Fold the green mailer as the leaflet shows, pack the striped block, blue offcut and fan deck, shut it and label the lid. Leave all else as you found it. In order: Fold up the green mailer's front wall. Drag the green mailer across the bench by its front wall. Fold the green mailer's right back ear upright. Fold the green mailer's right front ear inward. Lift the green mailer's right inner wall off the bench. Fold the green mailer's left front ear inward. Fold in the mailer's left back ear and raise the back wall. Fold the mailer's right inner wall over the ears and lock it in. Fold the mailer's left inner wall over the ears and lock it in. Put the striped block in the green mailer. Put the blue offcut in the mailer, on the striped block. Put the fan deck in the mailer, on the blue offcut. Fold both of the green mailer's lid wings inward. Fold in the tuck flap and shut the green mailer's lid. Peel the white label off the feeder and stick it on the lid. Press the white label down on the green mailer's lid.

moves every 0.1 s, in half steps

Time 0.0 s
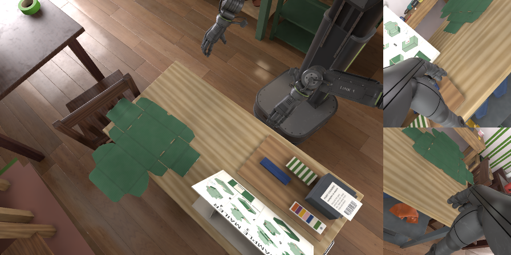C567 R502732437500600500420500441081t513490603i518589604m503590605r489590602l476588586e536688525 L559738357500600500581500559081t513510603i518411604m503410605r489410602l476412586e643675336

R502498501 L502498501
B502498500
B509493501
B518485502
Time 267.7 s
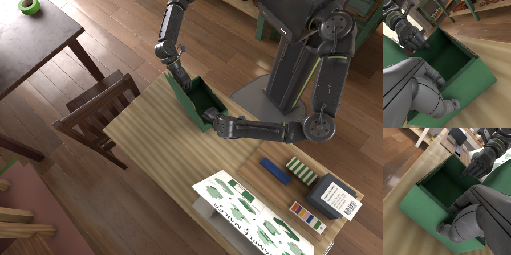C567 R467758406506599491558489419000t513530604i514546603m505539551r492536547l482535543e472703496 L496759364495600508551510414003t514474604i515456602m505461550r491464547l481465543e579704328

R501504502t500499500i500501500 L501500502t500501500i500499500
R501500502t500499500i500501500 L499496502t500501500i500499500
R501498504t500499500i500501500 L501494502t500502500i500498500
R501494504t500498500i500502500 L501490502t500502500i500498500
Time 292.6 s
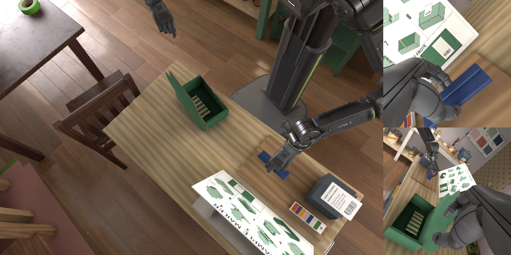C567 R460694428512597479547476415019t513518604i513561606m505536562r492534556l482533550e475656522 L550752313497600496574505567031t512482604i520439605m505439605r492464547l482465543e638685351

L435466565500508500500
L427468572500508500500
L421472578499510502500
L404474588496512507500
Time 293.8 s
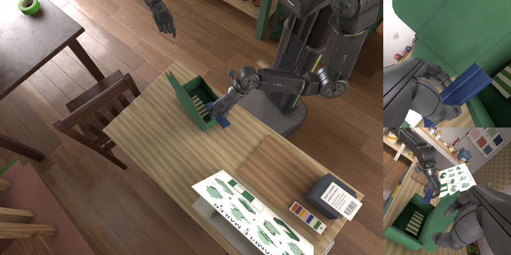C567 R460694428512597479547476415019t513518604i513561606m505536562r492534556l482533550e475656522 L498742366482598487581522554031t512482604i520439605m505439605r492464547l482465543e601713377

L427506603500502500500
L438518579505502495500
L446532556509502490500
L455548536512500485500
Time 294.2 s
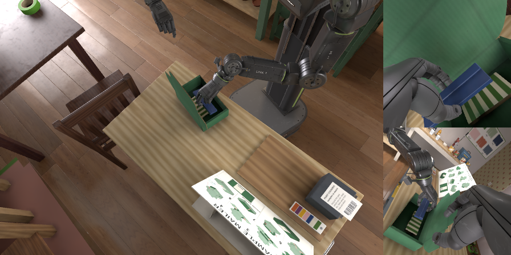C567 R460694428512597479546476415019t513518604i513561606m505536562r492534556l482533550e475656522 L486745381485598489582519554031t512482604i520439605m505439605r492464547l482465543e587715387

L465558522513500483500
L476558512512500485500
L486554505509500490500e468492496
L495546503506500493500e479494484
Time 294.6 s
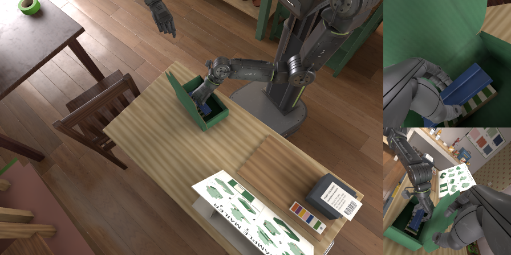C567 R460694428512597479546476415019t513518604i513561606m505536562r492534556l482533550e475656522 L481755385494600496583507555031t512482604i520439605m505439605r492464547l482465543e579714390

L500540500e484494473
L502530499
L502518499
hold
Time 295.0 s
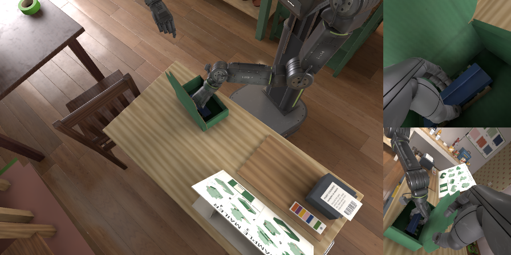C567 R460694428512597479546476415019t513518604i513561606m505536562r492534556l482533550e475656522 L481761385495600497583506555031t512482604i520439605m505439605r492464547l482465543e577713386

L502502501
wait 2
Lt501483496i499509498m500509497
Lt500494499i500503499m500503499
Lt500501500i500499500m500499500
Lt500501500i500499500m500499500
Lt500501500i500498500m500498500
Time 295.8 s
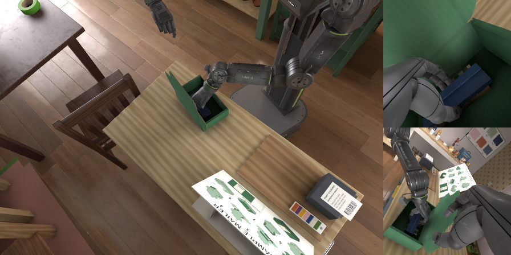C567 R460694428512597479547476415019t513518604i513561606m505536562r492534556l482533550e475656522 L481762385495600497583506555035t512485604i520437605m505438605r492464547l482465543e577713386

Lt500502500i500498500m500498500
Lt500506500i500494500m500495500r500501501l500501501
Lt501507500i500494500m500494500r500502503l500500502
Lt501505500r500501505l500501503
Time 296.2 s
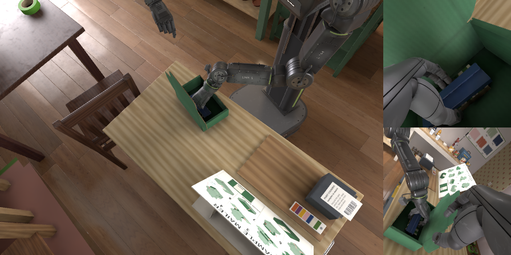C567 R460694428512597479546476415019t513518604i513561606m505536562r492534556l482533550e475656522 L481762385495600497583506555046t512490604i520432605m505432605r492466549l481465544e577713387

Ll501502505
Lr500500502
Lr500500502l500500502
L502496499l500500501
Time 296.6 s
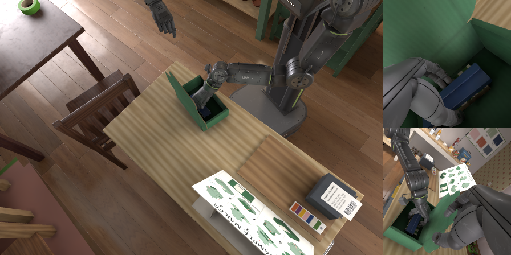C567 R460694428512597479546476415019t513518604i513561606m505536562r492534556l482533550e475656522 L481762385495600497583506555048t513492604i520431605m505431605r492466553l482467548e577713387

L504476499r500500502l500500501
L506454502497500503500
L508430502497500505500r500500502l500500501
L512420501494500509500t500499500
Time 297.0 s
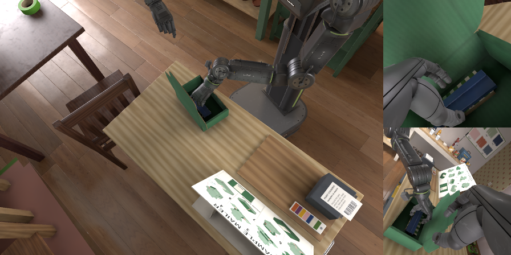C567 R460694428512597479547476415019t513518604i513561606m505536562r492534556l482533550e475656522 L481754385493600496583508555048t513492604i520431605m505431605r492466555l482467549e578713386

L528424489493500511500
L548438474493500511500
L572456447493500511500e575502454
L588470418494500509500
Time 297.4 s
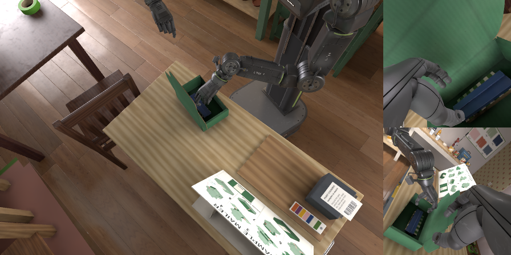C567 R460694428512597479546476415019t513518604i513561606m505536562r492534556l482533550e475656522 L489744380487599491582516555048t513491604i520431605m505431605r492466555l482467550e586714383

L602484382497496503500
L610496353502492499500
L616504328503486495500e608456405
L620510313506482493500
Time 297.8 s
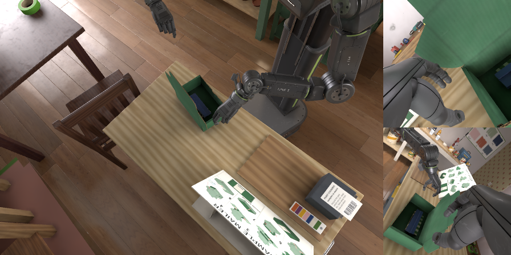C567 R460694428512597479547476415019t513518604i513561606m505536562r492534556l482533550e475656522 L507743354488599492580515559048t513491604i520431605m505431605r492466555l482467550e605710369

L619518310506482493500
L614526315506482493500
L607538324504484493500
L602546328504484493500
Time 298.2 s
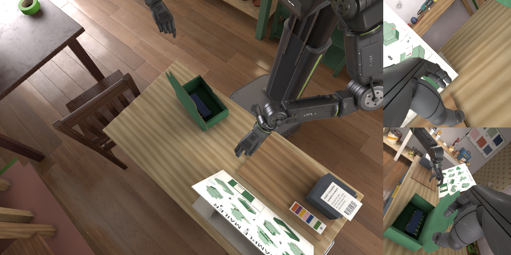C567 R460694428512597479546476415019t513518604i513561606m505536562r492534556l482533550e475656522 L527748323493600495574509567048t513491604i520431605m505431605r492466555l482467550e620699355

L598546334504486493500e532440442
L599540340502488494500e523440444
L603528347501490496500
L607520355
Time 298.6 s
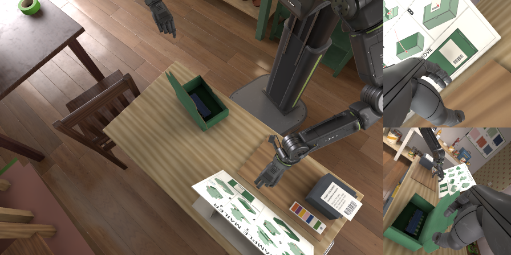C567 R460694428512597479546476415019t513518604i513561606m505536562r492534556l482533550e475656522 L543755296496600497570505572048t513491604i520431605m505431605r492466555l482467550e625688345

L610514366501494498500
L612510375
L608506390
L600502405
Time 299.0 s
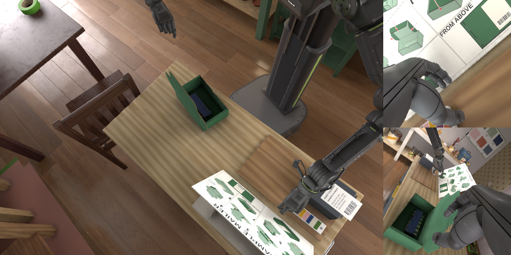C567 R460694428511597479547476415019t513518604i513561606m505536562r492534556l482533550e475656522 L562758275497600497569504573048t513491604i520431605m505431605r492466555l482467550e627677337

L587500422
L575500437
L562500454500498500500
L549500470
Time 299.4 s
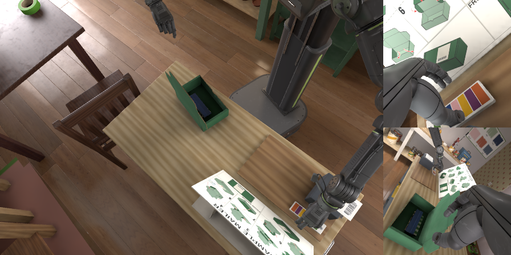C567 R460694428512597479547476415019t513518604i513561606m505536562r492534556l482533550e475656522 L575758264497600497568505573048t513491604i520431605m505431605r492466555l482467550e625674334

L531500485
L516500496
hold
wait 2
L503504503
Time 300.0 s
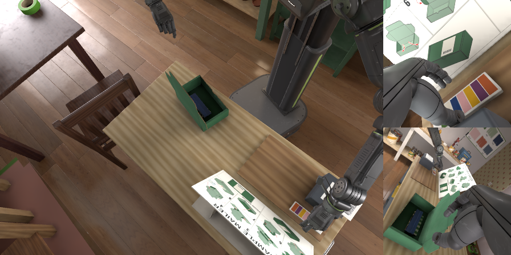C567 R460694428512597479547476415019t513518604i513561606m505536562r492534556l482533550e475656522 L577758262497600497568504573048t513491604i520431605m505431605r492466555l482467550e625675335

L505508505498500499500
L505514505
L505514505
L503516505
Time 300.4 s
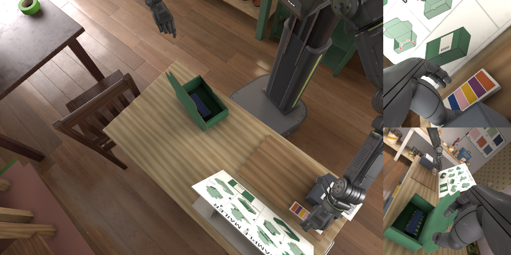C567 R460694428512597479547476415019t513518604i513561606m505536562r492534556l482533550e475656522 L578760263497600496568505573048t513491604i520431605m505431605r492466555l482467550e624677335

L501516504
L501516502
L499516502
L502512501
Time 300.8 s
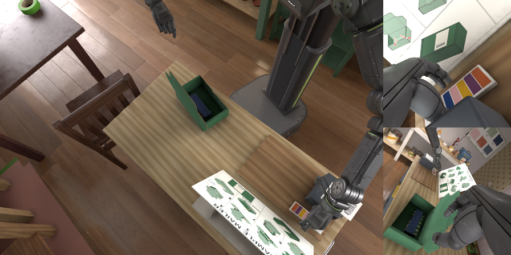C567 R460694428512597479547476415019t513518604i513561606m505536562r492534556l482533550e475656522 L578763263497600496568505573048t513491604i520431605m505431605r492466555l482467550e623680336

L499508502
hold
hold
hold
Lt500497500i500503500m500503500
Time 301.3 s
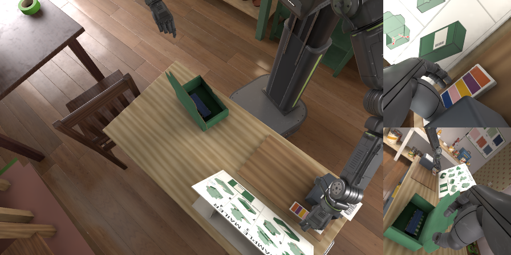C567 R460694428512597479547476415019t513518604i513561606m505536562r492534556l482533550e475656522 L578764263497600496568505574048t512491604i520431605m505431605r492466555l482467550e621680336

Lt500491500i500508500m500509500
L501504502t500488500i500512500m500512500
Lt500488500i500507500m500505500
Lt500496500i500501500
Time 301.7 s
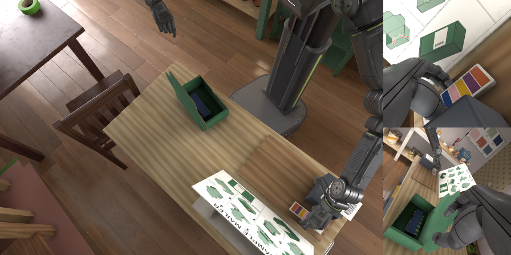C567 R460694428512597479547476415019t513518604i513561606m505536562r492534556l482533550e475656522 L578764263497600497568504574037t512488605i520439605m505439606r492466555l482467550e622680336

Lt501492499i500503499m500504498
Lt501483497i499507499m500509497r500500497l501500498
Lt502476495i499510498m500512496
Lm499510497
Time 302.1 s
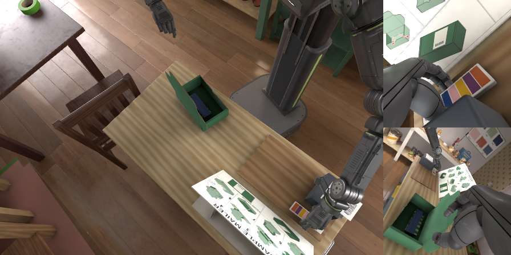C567 R460694428512597479547476415019t513518604i513561606m505536562r492534556l482533550e475656522 L578764263498600497568504573035t513488604i520440605m506440605r492466553l482467548e622680336

Lt502475495i499510498m499511497r500500498l500500498
Lr500500498
Lr500500498l500500498
Lt502475494r500500498l501499498
L500498500
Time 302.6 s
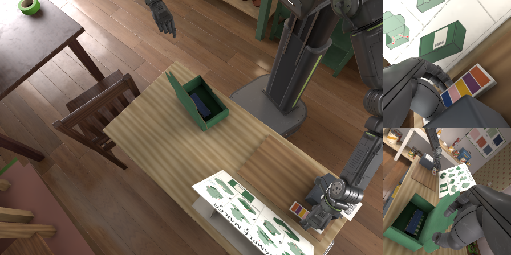C567 R460694428512597479547476415019t513518604i513561606m505536562r492534556l482533550e475656522 L578764263498600497568504573035t513488605i520440605m505441605r492466550l482466545e622680336

L498490499r500500498l500500498
L497476497
L497464497
L498468499i499511497r500499499l500499499
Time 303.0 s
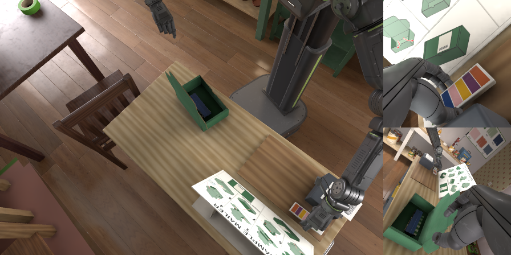C567 R460694428512597479547476415019t513518604i513561606m505536562r492534556l482533550e475656522 L577761262497600496568505573035t513487604i520440605m505440606r492466548l482466544e623678335

hold
hold
hold
Lr499499499
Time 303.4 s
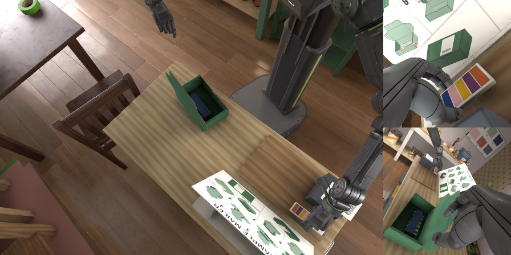C567 R460694428512597479547476415019t513518604i513561606m505536562r492534556l482533550e475656522 L577759262497600496568505573035t513487604i520440605m505440606r492465548l482465543e624676335

L499498504
L482494514
L464490528
L445486543
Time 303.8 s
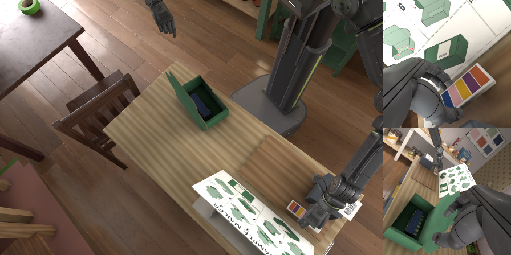C567 R460694428511597479547476415019t513518604i513561606m505536562r492534556l482533550e475656522 L574758264497600496568505573035t513487604i520440605m505440606r491464547l482465543e625675334

L435486557
L422486576502502501500
L413486595
L402484612499502502500
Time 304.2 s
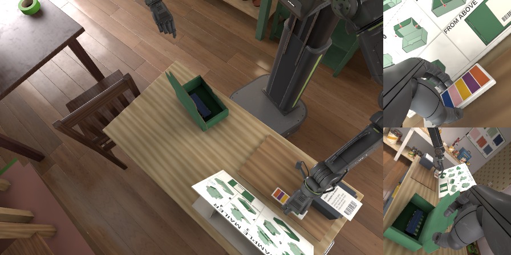C567 R460694428512597479547476415019t513518604i513561606m505536562r492534556l482533550e475656522 L560757278498600497569504573035t513487604i520440605m505440606r491464547l482465543e627673334

L394482625497502503500
L392480635495504505500
L394478641495506505500
L399472645495510505500
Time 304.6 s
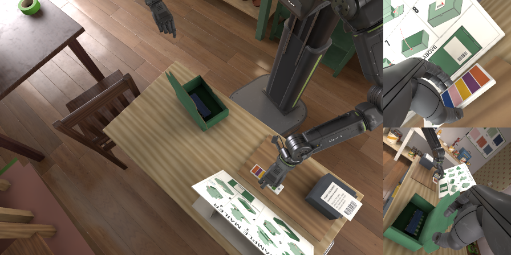C567 R460694428512597479547476415019t513518604i513561606m505536562r492534556l482533550e475656522 L541753301496600494570507571034t513487604i520440605m505440606r491464547l482465543e627684342

L405464646494512507500
L410454650494516509500
L412452652493520512500
L412456652493520512500
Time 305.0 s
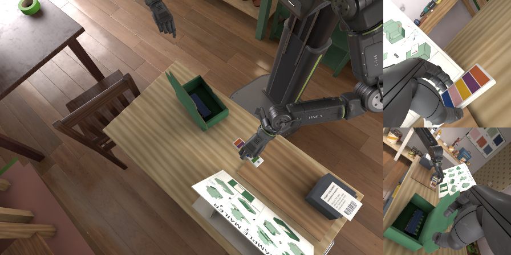C567 R460694428512597479547476415019t513518604i513561606m505536562r492534556l482533550e475656522 L525746326490599491576514564034t513487604i520440605m505440606r491464547l482465543e623695351

L410466652493518511500e444562553
L402480656495514509500e422568566
L394490662496512507500t501476494e404568580
L387496666497508505500e388564592
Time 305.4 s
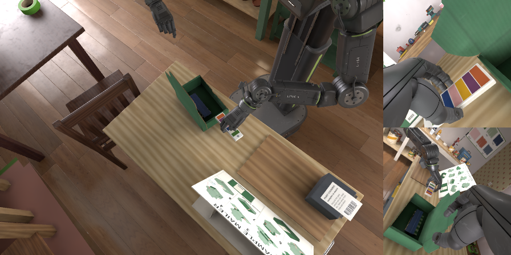C567 R460694428512597479547476415019t513518604i513561606m505536562r492534556l482533550e475656522 L508743353484598488580520557034t513487604i520440605m505440606r491464547l482465543e612706362

L386498664497508503500
L393498645499506504500
L407500622
L424508589505502497500
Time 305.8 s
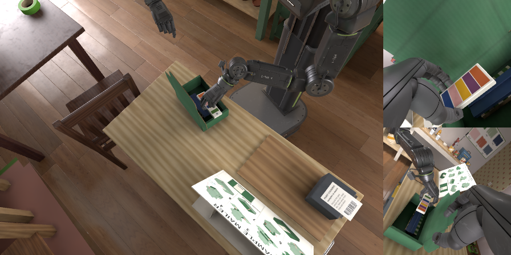C567 R460694428512597479547476415019t513518604i513561606m505536562r492534556l482533550e475656522 L490743377483598488581521554034t512487604i520440605m505440606r491464547l482465543e593714378

L440520561509502490500
L453534535512502485500
L463544521513500483500
L475548510510500484500
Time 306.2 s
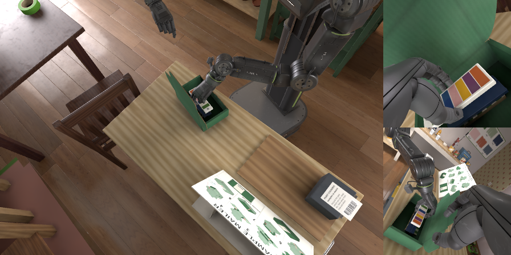C567 R460694428512597479546476415019t513518604i513561606m505536562r492534556l482533550e475656522 L482748383490599493583512555034t512487604i520440605m505440606r491464547l482465543e581713384

L486550505507500488500
L494546500506500493500
L500540500
L502530501502500499500
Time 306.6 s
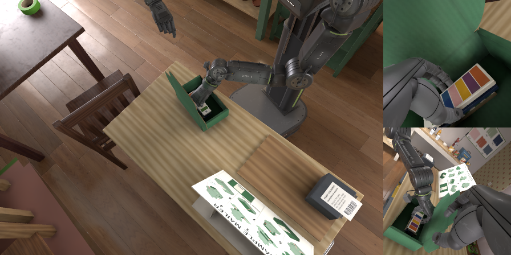C567 R460694428512597479546476415019t513518604i513561606m505536562r492534556l482533550e475656522 L480757384496600497583505555034t512487604i520440605m505440606r491464547l482465543e577713386

L502518501
L502508501
L502504499
hold
hold
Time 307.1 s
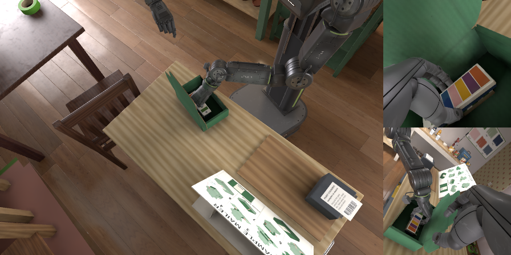C567 R460694428512597479547476415019t513518604i513561606m505536562r492534556l482533550e475656522 L480758384496600497583504555034t512487604i520440605m505440605r491464547l482465543e576713386

Le493494473
L502504501e485484438
Le476474411
Le466462402
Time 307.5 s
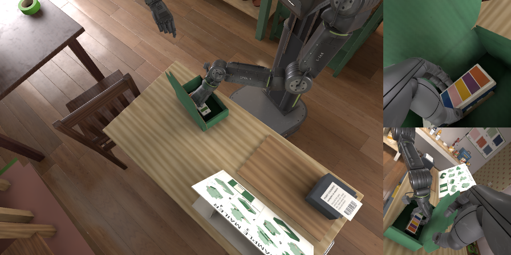C567 R460694428512597479547476415019t513518604i513561606m505536562r492534556l482533550e475656522 L480758385496600497583505555034t512487604i520440605m505440605r491464547l482465543e574711378

Le461454405
Le455446411
Le449440418
Le445436427
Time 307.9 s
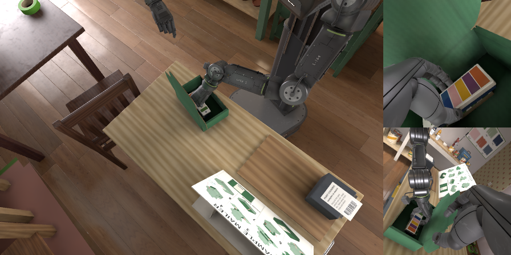C567 R460694428512597479546476415019t513518604i513561606m505536562r492534556l482533550e475656522 L480758385496600497583505555034t512487604i520440605m505440605r491464547l482465543e567702363

Le442432439
Le450438454
L505504495
hold
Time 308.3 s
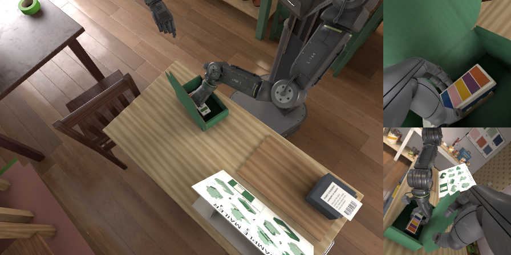C567 R460694428512597479546476415019t513518604i513561606m505536562r492534556l482533550e475656522 L480758385496600497583505555034t512487604i520440605m505440605r491464547l482465543e559692355

hold
hold
hold
L505506497t502485498i499506499m500507498
L504508499t500497500i500501500m500501500
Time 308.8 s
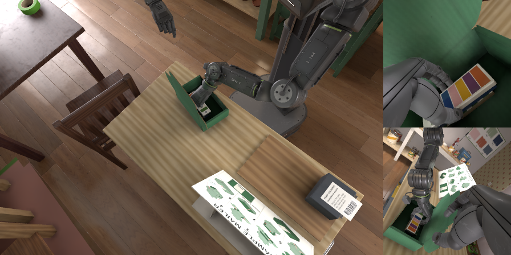C567 R460694428512597479546476415019t513518604i513561606m505536562r492534556l482533550e475656522 L480759385496600497583505555035t512488604i520440605m505440605r491464547l482465543e559692354

Lt500501500i500499500m500499500
L504504499t499501500i500498500m500498500
L506484500t500501500i500498500m500498500
L506462502t500502500i500498500m500498500
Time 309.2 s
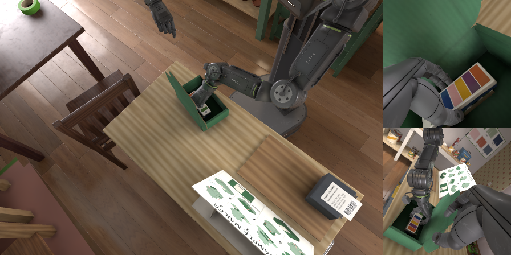C567 R460694428512597479546476415019t513518604i513561606m505536562r492534556l482533550e475656522 L480758384497600497583504555040t512490604i520438605m505438606r491464547l482465543e559692354

L507436504t500506500i500492500m500491500r500500501l500500501e496478476
L509420505t500504500i500492500r500501503l500501503e495472472
L516416500499502502500t500501500r501503504l501502503e503470466
L524418496501504504500r500501505l501501504e514474462
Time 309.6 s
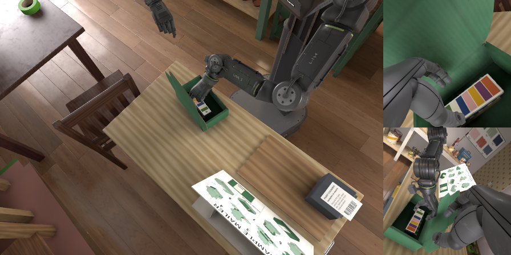C567 R460694428512597479546476415019t513518604i513561606m505536562r492534556l482533550e475656522 L481745385496600497584505555052t512494604i520430605m505429606r492466551l482467546e559688349

L535420487502506509500l500500503e529474454
L545420479503508513500r500499503l500500503e546472444
L558420468506512518500t501499500r500500502e569466434
L569420460507516520500e589460429
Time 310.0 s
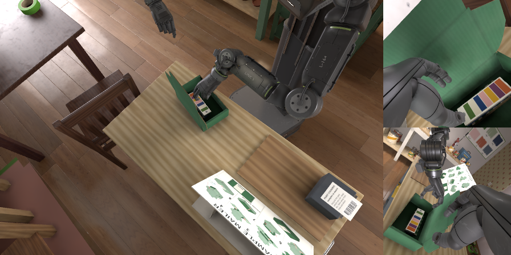C567 R460694428512597479546476415019t513518604i513561606m505536562r492534556l482533550e475656522 L487733382489599499585510551051t512493604i520430605m505429606r492466554l482467549e566683340

L579420453508518525500r500500501l500500501e611450424
L579424451510520525500r500500501
L559444464507514519500
L534470482
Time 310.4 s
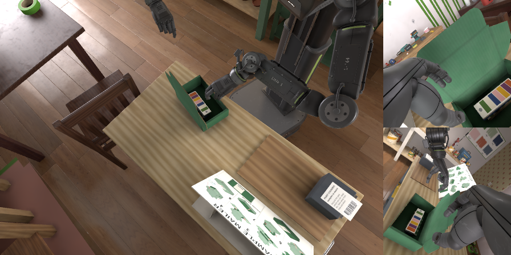C567 R460694428512597479547476415019t513518604i513561606m505536562r492534556l482533550e475656522 L500720374475597506588520542050t513492604i520430605m505429606r492466555l482467550e585675329

hold
hold
hold
hold
